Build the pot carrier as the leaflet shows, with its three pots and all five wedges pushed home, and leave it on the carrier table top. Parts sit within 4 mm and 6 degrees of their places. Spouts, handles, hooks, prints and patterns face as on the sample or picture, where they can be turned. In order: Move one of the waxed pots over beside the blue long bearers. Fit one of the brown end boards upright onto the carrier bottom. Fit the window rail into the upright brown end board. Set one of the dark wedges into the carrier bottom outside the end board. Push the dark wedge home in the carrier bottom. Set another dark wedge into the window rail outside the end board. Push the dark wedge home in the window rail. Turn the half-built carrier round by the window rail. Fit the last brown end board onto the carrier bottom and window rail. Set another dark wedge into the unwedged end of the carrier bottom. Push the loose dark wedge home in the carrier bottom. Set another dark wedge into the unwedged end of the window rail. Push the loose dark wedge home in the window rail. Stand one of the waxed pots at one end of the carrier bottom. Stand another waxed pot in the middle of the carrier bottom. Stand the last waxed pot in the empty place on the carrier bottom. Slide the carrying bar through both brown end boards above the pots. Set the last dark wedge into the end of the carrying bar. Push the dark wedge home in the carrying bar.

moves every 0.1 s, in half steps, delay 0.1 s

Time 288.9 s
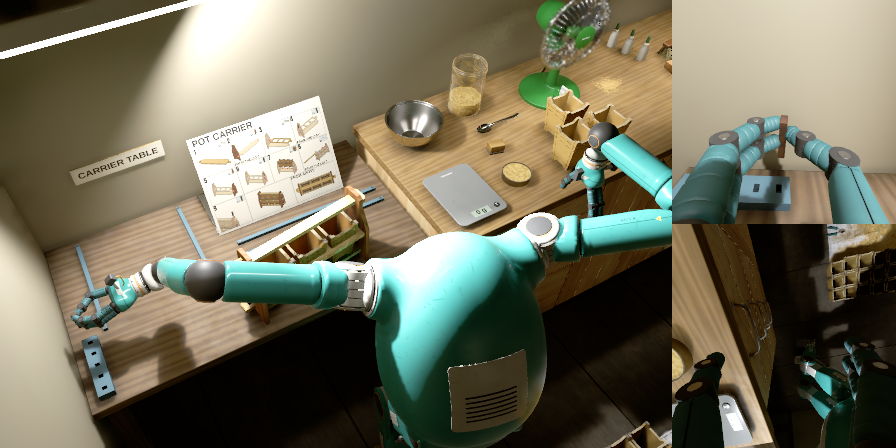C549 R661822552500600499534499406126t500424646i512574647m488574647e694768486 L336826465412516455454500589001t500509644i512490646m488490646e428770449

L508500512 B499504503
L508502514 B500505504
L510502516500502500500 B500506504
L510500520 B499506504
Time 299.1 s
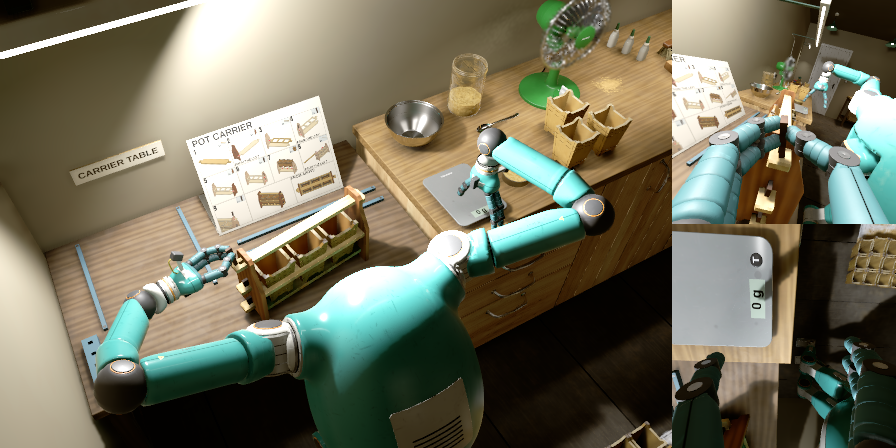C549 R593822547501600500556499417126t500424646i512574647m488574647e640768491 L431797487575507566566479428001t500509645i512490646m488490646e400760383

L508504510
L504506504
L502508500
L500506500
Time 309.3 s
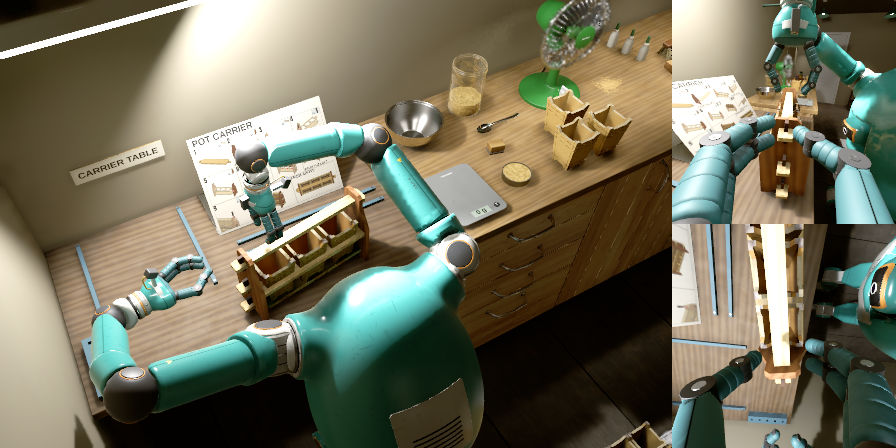C549 R452789501500600499562499421048t500467645i512531647m488532647e516750532 L417794474574508567567503426019t500518645i512483646m488483647e407757377

R500530500
R502516500
hold
hold
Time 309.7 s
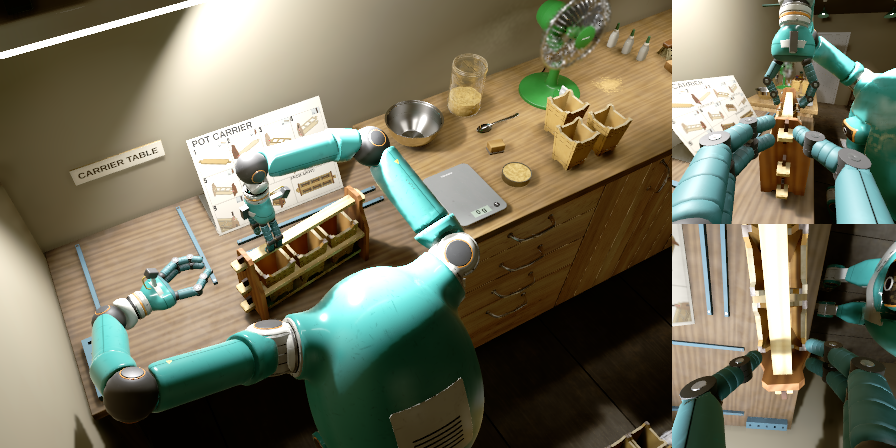C549 R451796501500600499562500421048t500467645i512531647m488532647e516753534 L417794474574508567567503426019t500518645i512483646m488483647e407757377

R502504504500498502500
R502508510
R504510512
R504512510502500500500
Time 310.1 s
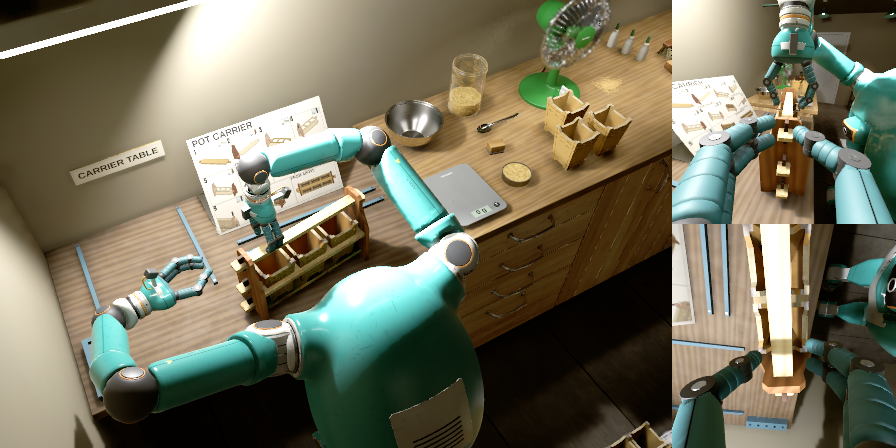C549 R452797502499600499563500422048t500467645i512531647m488532647e517753535 L417794474574508567567503426019t500518645i512483646m488483647e407757377

R502520506e504500504
R500528502
R500530500
R500530500
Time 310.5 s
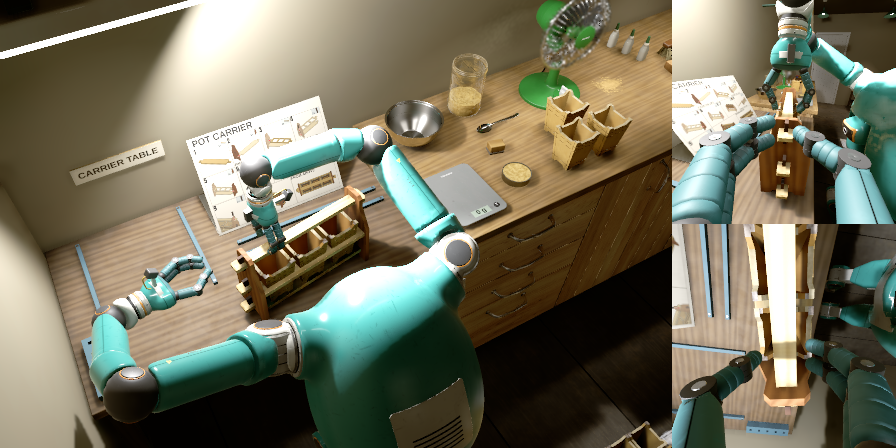C549 R452801503499600500563501422048t500467645i512531647m488532647e517754536 L417794474574508567567503426019t500518645i512483646m488483647e407756377

R500522498
R500516498
R500508500
hold
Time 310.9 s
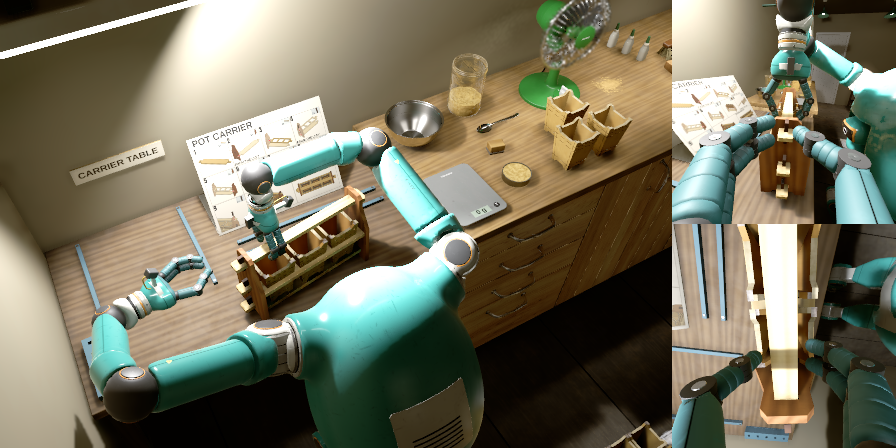C549 R452806503499600500562501422048t500467645i512531647m488532647e517757538 L417794474574508567567503426019t500518645i512483646m488483647e407756377

hold
Rt500504500i500496500m500496500
Rt500505500i500495500m500495500
Ri500495500m500495500
Rt500505500i500495500m500495500
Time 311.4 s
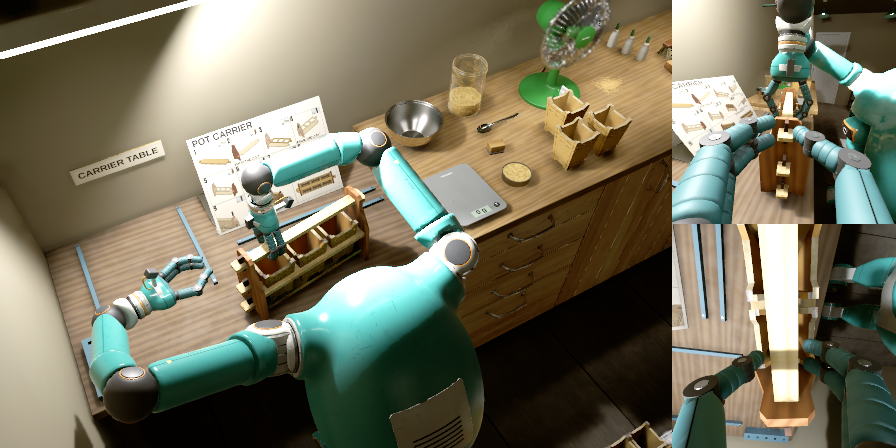C549 R452806503499600500563501422041t500471645i512528647m488528647e517757538 L417794474574508567567503426019t500518645i512483646m488483647e407756377

Rt500505500i500495500m500495500
Rt500505500i500495500m500495500
Rt500505500i500495500m500495500
Rt500505500i500495500m500495500
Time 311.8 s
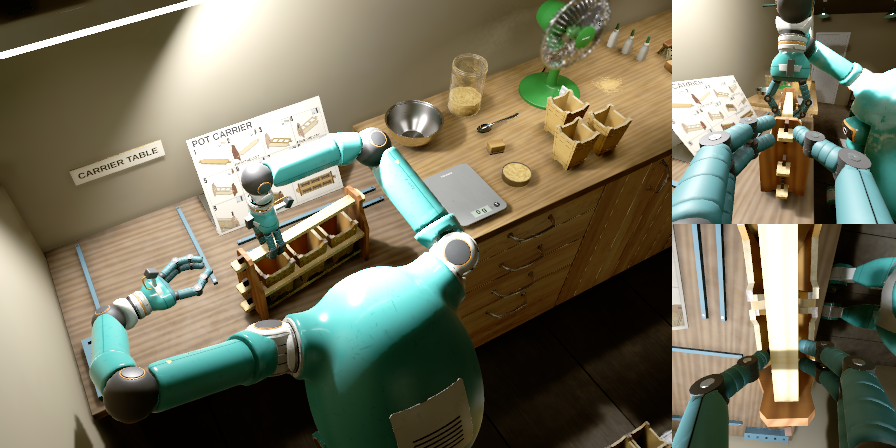C549 R452806503499600500563501422030t500476645i512523647m488523647e517757538 L417794474574508567567503426019t500518645i512483646m488483647e407756377

Rt500502500i500499500m500499500
Rt500511496i500491497m500491497
Rt500522490i500482493m500483493
Rt500530484i500475489m500475489
Rt500529485m500476490
Ri500475490
hold
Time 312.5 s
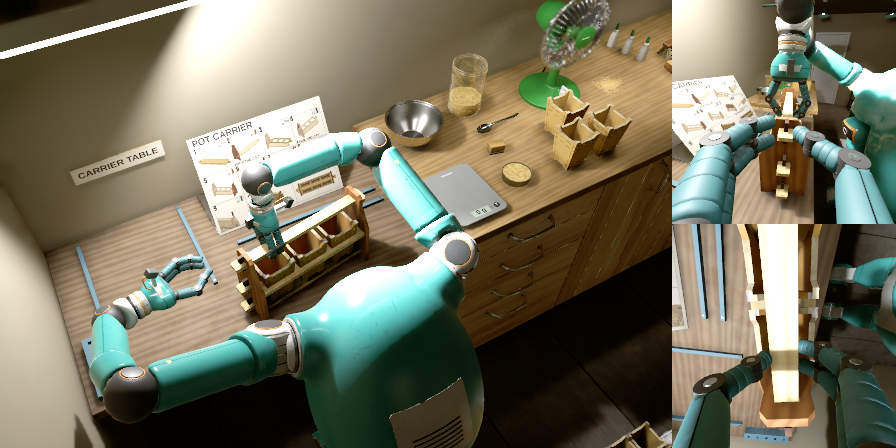C549 R452806503499600500562501422024t500480644i512521646m488520646e517757538 L417794474574508567567503426019t500518645i512483646m488483647e407756377

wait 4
R500498500
hold
hold
L502520510
R500500500 L504542520
L505556526
L507560526
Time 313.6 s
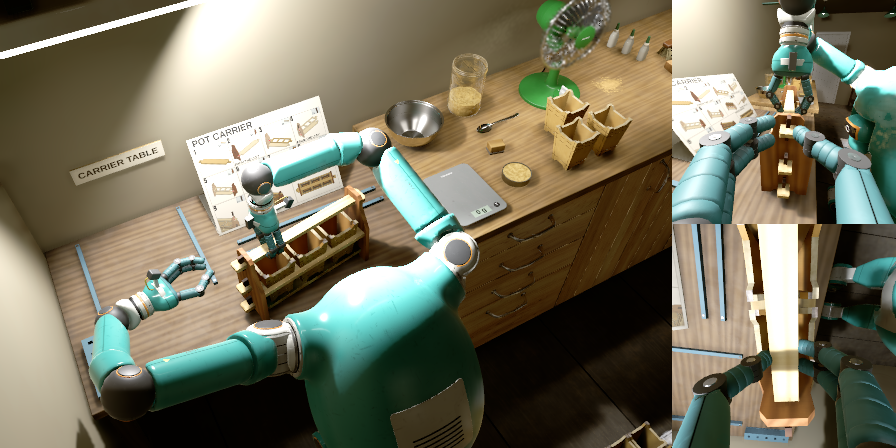C549 R452806503499600500562501422024t500480644i512521646m488520646e517757538 L417798477574508567567503426019t500518645i512483646m488483647e404758379

R500502500 L513560524
L517558524
R500502500 L520556519
R500504500 L522548517
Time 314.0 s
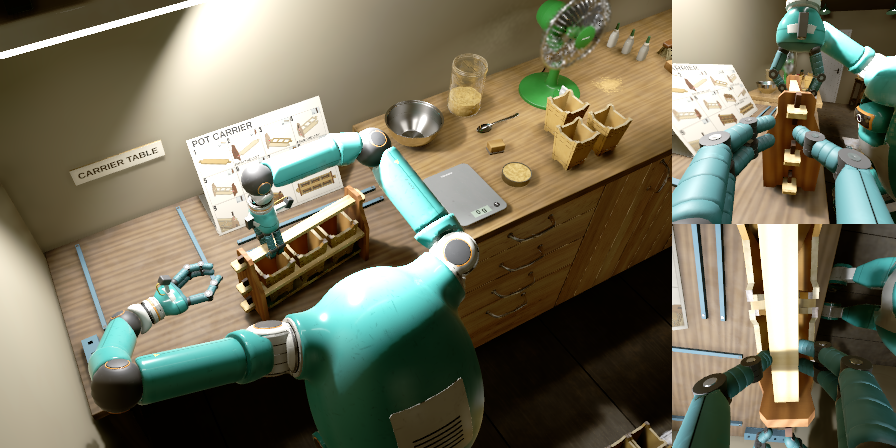C549 R452806503499600500562501422024t500480644i512521646m488520646e517757538 L420811482574508567567503426019t500518645i512483646m488483647e397764385

L522534517
L522522519
R500506500 L518512516
L514506512
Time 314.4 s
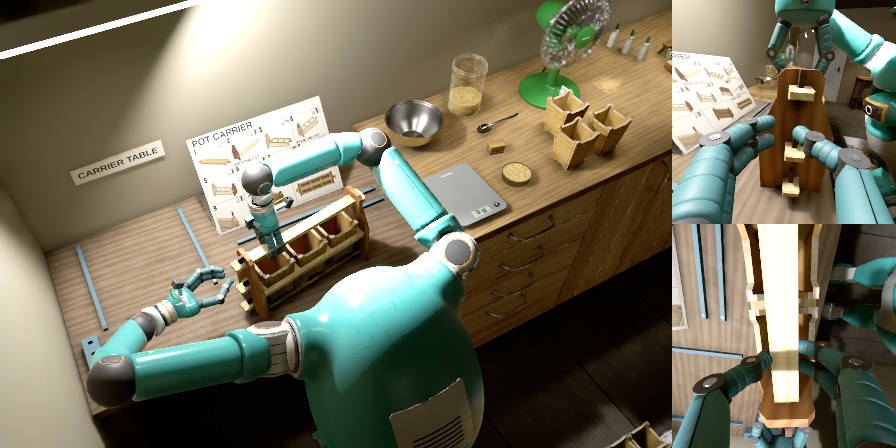C549 R452806503499600500562501422024t500480644i512521646m488520646e517757538 L425819486574508567567503426019t500518645i512483646m488483647e393768390

hold
L502500502498500500500
hold
hold
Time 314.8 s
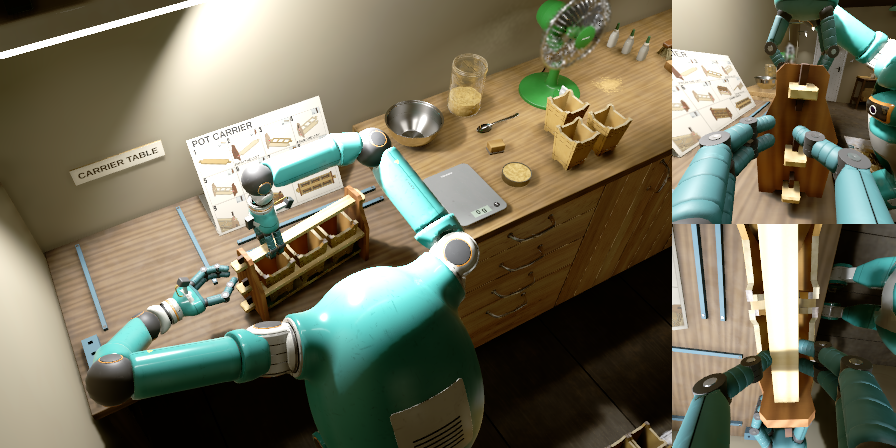C549 R452806503499600500562501422024t500480644i512521646m488520646e517757538 L427820487574509567567502426019t500518645i512483646m488483647e392769391

hold
hold
hold
L500500502
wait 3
L508500506500500502500
R500508500 L518500512
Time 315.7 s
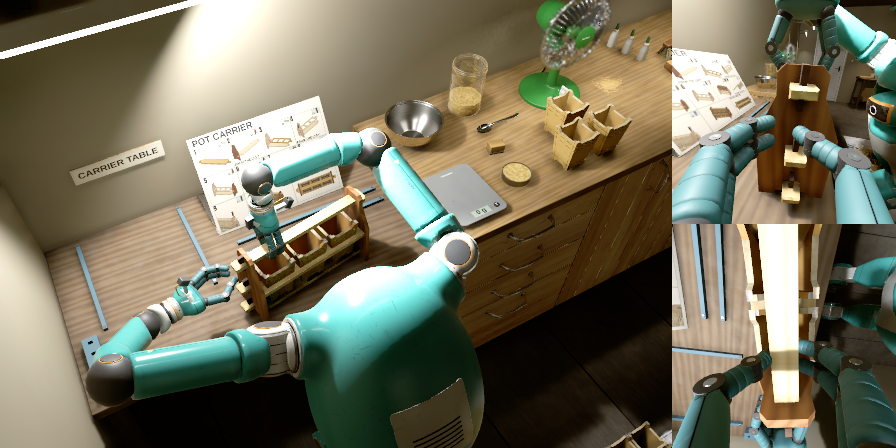C549 R452806503499600500562501422024t500480644i512521646m488520646e517757538 L427820488574509567567502426019t500518645i512483646m488483647e392769391

R500510500 L520500515
L518498516
R498512500 L512496512
L508496508
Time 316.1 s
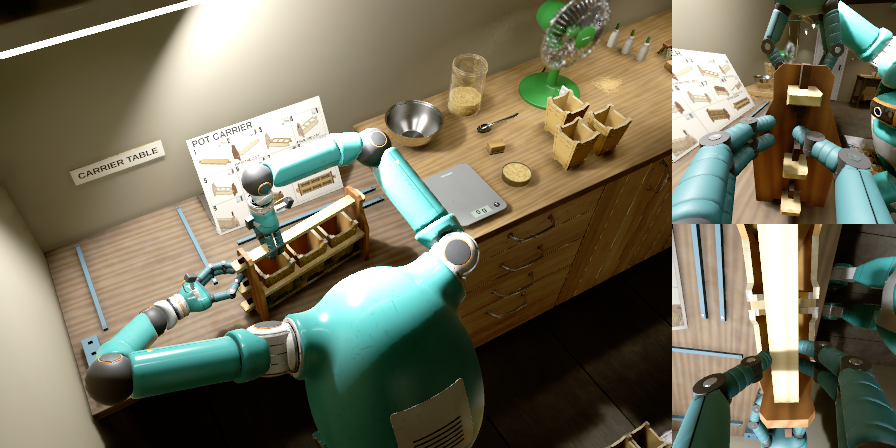C549 R452807503499600500562501422024t500480644i512521646m488520646e517758538 L431819490574509567567503426019t500518645i512483646m488483647e391770392

R500512500 L502494504
L500492502
L500492502
L500494500
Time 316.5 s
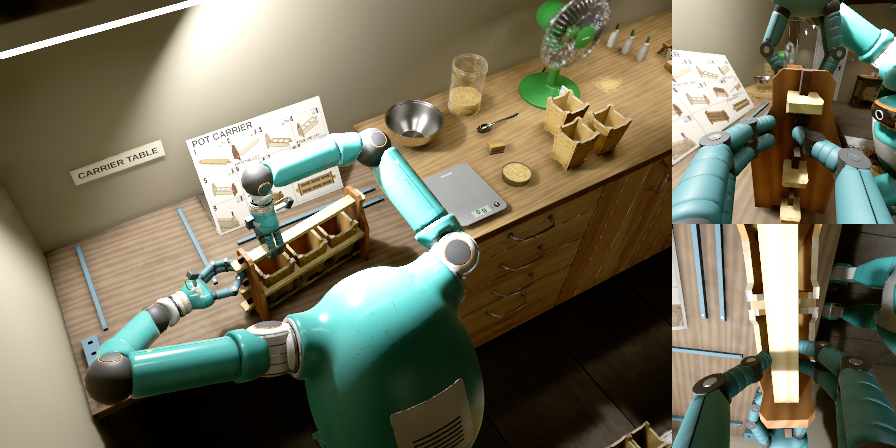C549 R452807503499600500562501422024t500480644i512520646m488520646e517758538 L432818491574509567567503426018t500518645i512483646m488483647e391770392

L502494500t500501501
hold
L500496502t500502501
hold
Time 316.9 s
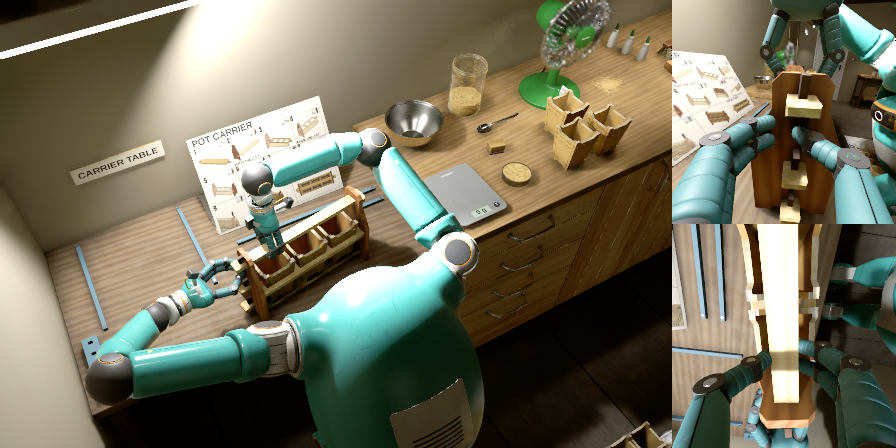C549 R452807503499600500562501422024t500480644i512520646m488520646e517758538 L432817491574510567567503426018t500518646i512483646m488483647e391769391

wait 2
R500514500 L504492502
L504490504
R498516500 L504488504
L504488504t500502500
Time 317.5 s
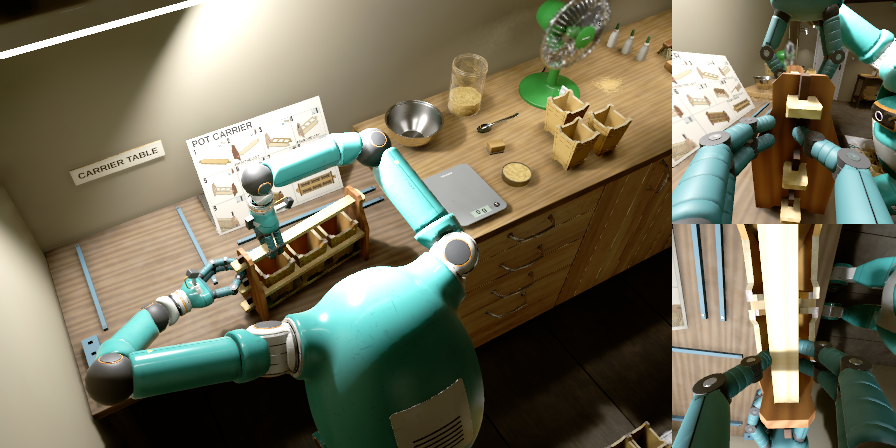C549 R452807503499600500562501422024t500480644i512520646m488520646e517758538 L432817491574510567567503426019t500518646i512483646m488483647e391769391

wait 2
Lt500502501
R500516498
hold
L504494502
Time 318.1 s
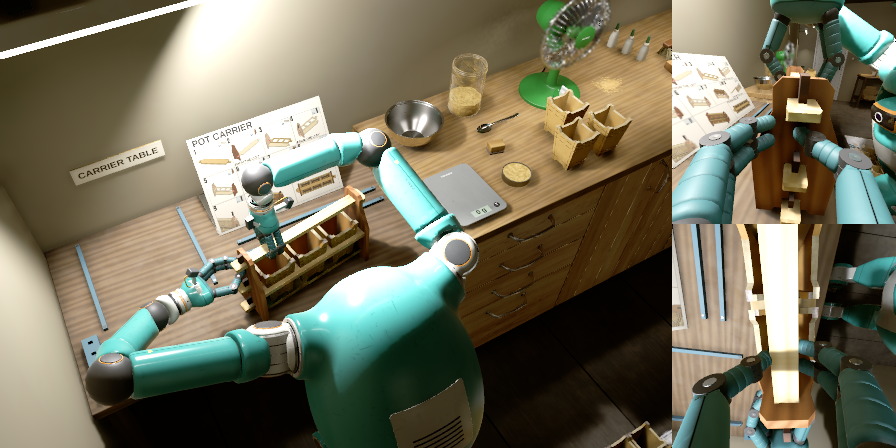C549 R452807503499600500562501422024t500480644i512520646m488520646e517758538 L432816491574510567567503426019t500519645i512483646m488483647e392769391

R498512500 L502500500
R498506500 L500508500
R498500500 L496514498
R500496500 L492516494
R500496500 L484512488t500500501
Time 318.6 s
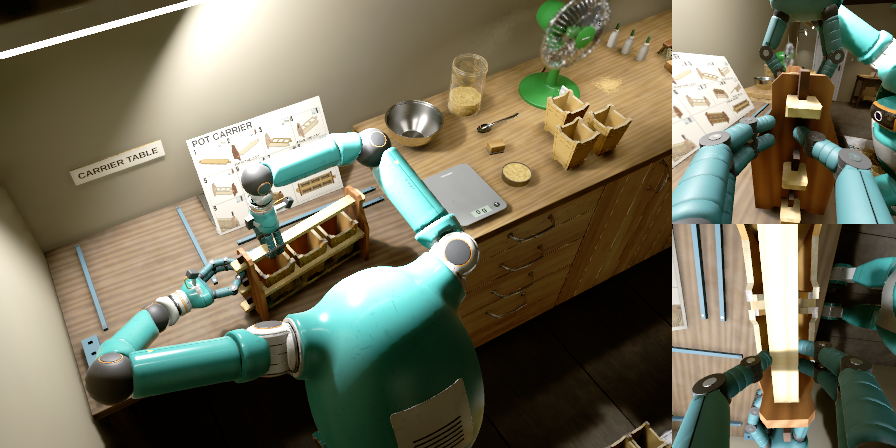C549 R452806503499600500562501422024t500480644i512520646m488520646e517758538 L431818491574509567567503425020t500520646i512483646m488483647e391769392

L480506483t500499500
L486502488
Lt500499499
L500500500
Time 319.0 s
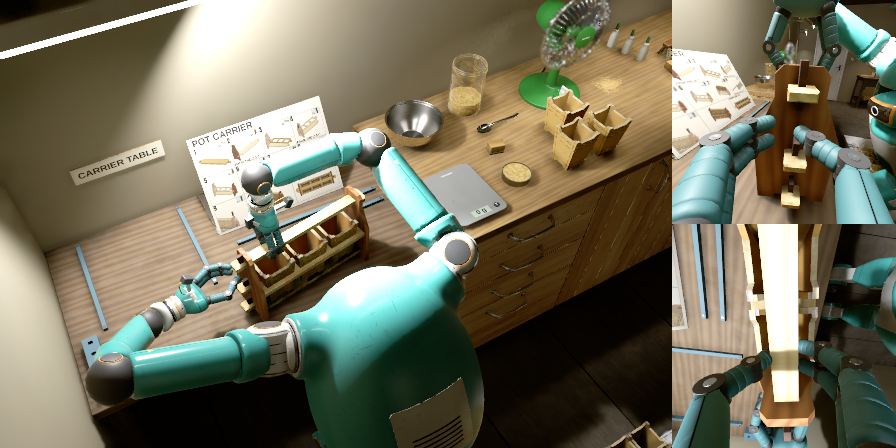C549 R452806503499600500563501422024t500480644i512521646m488520646e517758538 L428819488574509567567503426020t500520646i512483646m488483647e392769391

hold
Rt500521491i500481493m500481493 L498498496
Rt500508498i500493498m500493498 L482492484e510494484
Rt500499500i500501500m500501500 L463480471
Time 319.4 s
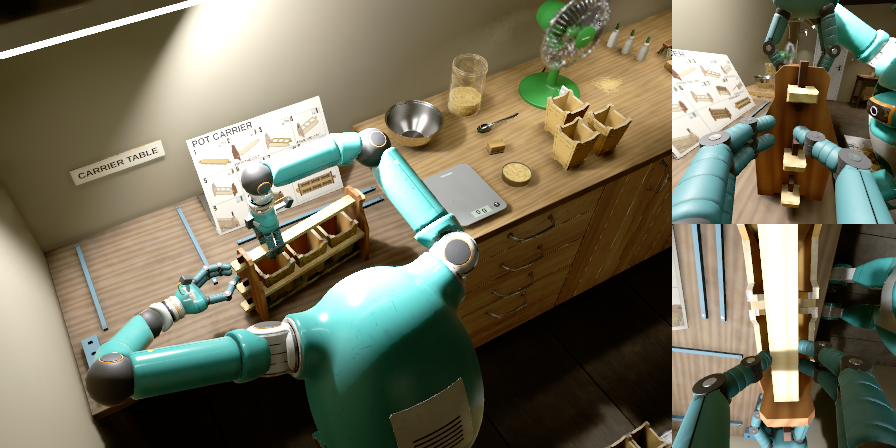C549 R452806503499600500563501422024t500480644i512521646m488520646e517758538 L428819488574509567567503426019t500519645i512483646m488483647e392768391

Rt500498500i500502500m500502500 L457450467
R500494500t500497500i500503500m500503500 L463424467
R500470500t500497500i500504500m500504500 L475416467
R500444500t500490500i500510500m500510500e504470484 L485422468
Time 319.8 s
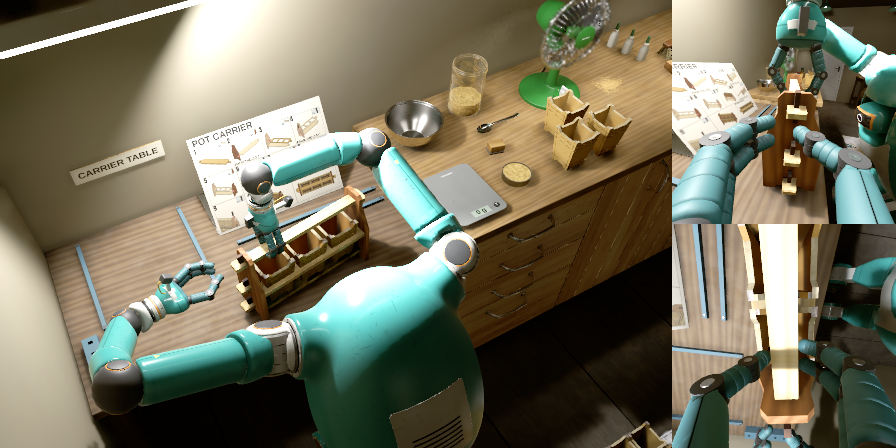C549 R452805503499600500562501422030t500476645i512524647m488524646e517757538 L419807481574510567567503426019t500519645i512483646m488483647e398763384

R500426500e505460478 L493434470
R500418500i500506500e503460474 L495448476
R500424500t500497501 L498470486
R500440500
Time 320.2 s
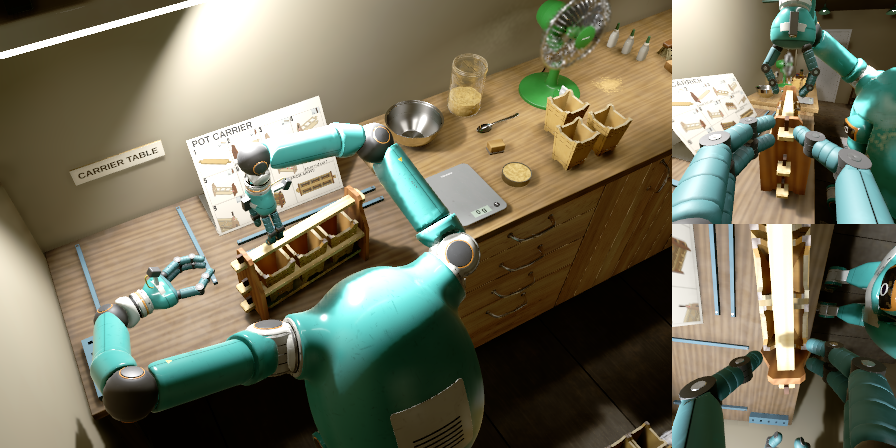C549 R452788503499600500562501422048t500467645i512532647m488533646e518750533 L417793475574510567567503426019t500519645i512483646m488483647e407756378

R500466500
hold
hold
hold
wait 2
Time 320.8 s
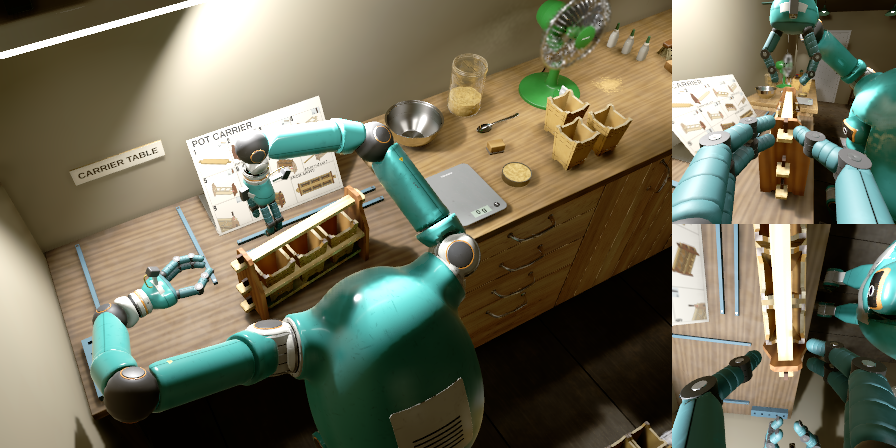C549 R452782503499600500563501422049t500466646i512533647m488533646e517747530 L417793475574509567567503426019t500519645i512483646m488483647e408756377

R498502500
hold
hold
hold
hold
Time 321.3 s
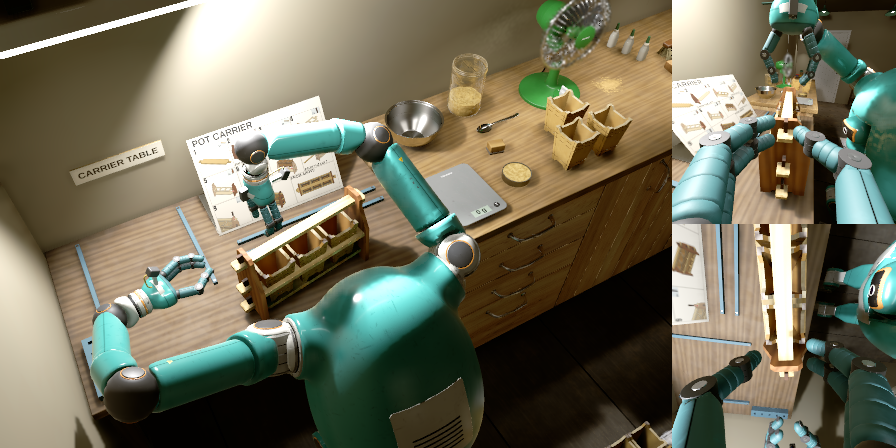C549 R452782503499600500563501422049t500466646i512533647m488533646e517747530 L417793475574509567567503426019t500519645i512483646m488483647e408756377

hold
hold
hold
hold
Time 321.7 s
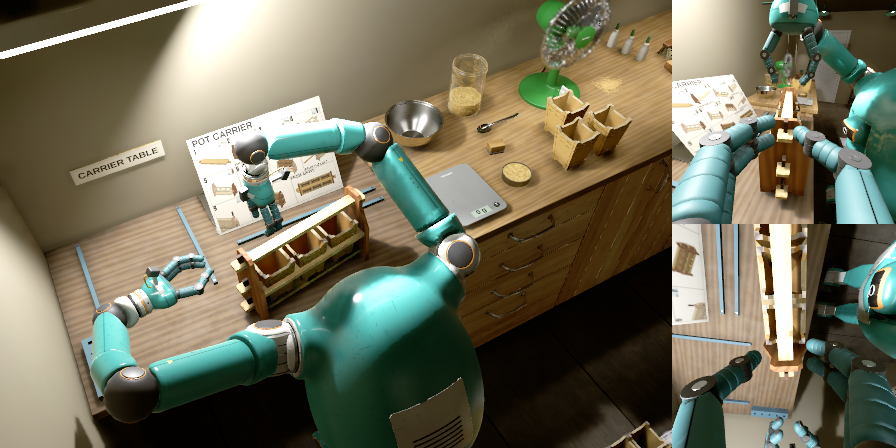C549 R452782503499600500563501422049t500466646i512533647m488533646e517747530 L417793475574509567567503426019t500519645i512483646m488483647e408756377

done
